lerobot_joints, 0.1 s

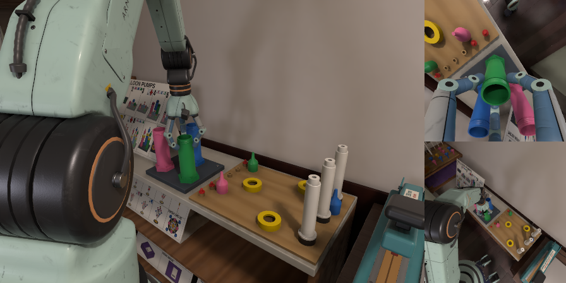R joints -48 29 104 -7 43 -73, 318 366 141, -1 0 -100, -58 81 0, 46, tips 0 -30 146, 27 15 146, -28 15 146. Torso joints 284. Base. Camera -22 -268 448, 52 75 -40, 81 -59 -5
{"j1.pos": -47.7, "j2.pos": 28.7, "j3.pos": 103.6, "j4.pos": -7.5, "j5.pos": 43.2, "j6.pos": -72.8, "grip.pos": 32, "thumb_x.pos": 0.0, "thumb_y.pos": -29.9, "thumb_z.pos": 145.9, "index_x.pos": 27.0, "index_y.pos": 15.5, "index_z.pos": 145.7, "middle_x.pos": -27.8, "middle_y.pos": 15.1, "middle_z.pos": 145.5, "t1.pos": 283.6, "forward.pos": 0.0, "left.pos": 0.0, "turn_left.pos": 0.0}

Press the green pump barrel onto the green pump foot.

{"j1.pos": -47.7, "j2.pos": 28.8, "j3.pos": 103.7, "j4.pos": -7.5, "j5.pos": 43.1, "j6.pos": -72.7, "grip.pos": 40, "thumb_x.pos": 0.0, "thumb_y.pos": -36.9, "thumb_z.pos": 145.9, "index_x.pos": 32.0, "index_y.pos": 18.5, "index_z.pos": 145.7, "middle_x.pos": -32.9, "middle_y.pos": 19.1, "middle_z.pos": 145.5, "t1.pos": 283.6, "forward.pos": -0.1, "left.pos": -0.1, "turn_left.pos": 0.0}
